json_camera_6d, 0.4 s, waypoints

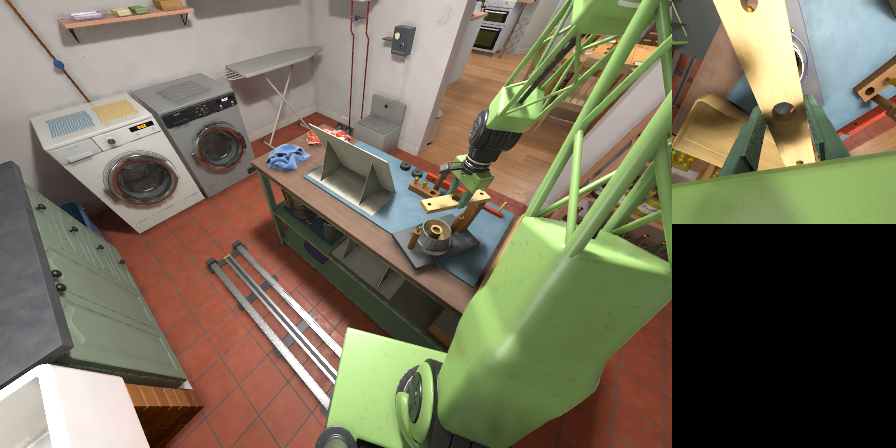R 390 -75 733, 1 63 78, -24 -75 61, 47. Base. Camera 766, 0 -63 -78
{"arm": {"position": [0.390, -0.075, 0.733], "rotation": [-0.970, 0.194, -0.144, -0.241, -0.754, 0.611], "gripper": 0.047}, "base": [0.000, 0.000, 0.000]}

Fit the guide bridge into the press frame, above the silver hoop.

{"arm": {"position": [0.376, -0.033, 0.771], "rotation": [-0.932, 0.285, -0.225, -0.364, -0.721, 0.589], "gripper": 0.039}, "base": [0.000, 0.000, 0.000]}
